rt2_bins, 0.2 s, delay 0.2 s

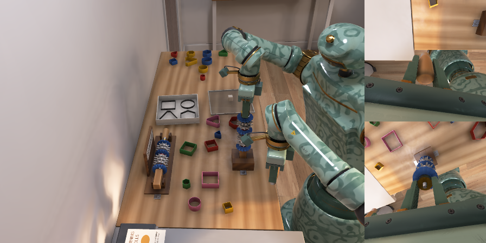R 446 -53 252, 1 0 -100, -48 -88 0, 27. L 456 198 203, 0 -1 -100, -49 -87 1, 27. Base. Camera 818 816 937, -13 -78 -61, -97 22 -6

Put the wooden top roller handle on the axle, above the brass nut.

0 128 128 128 128 129 47 205 128 128 128 128 128 128 255 128 128 128
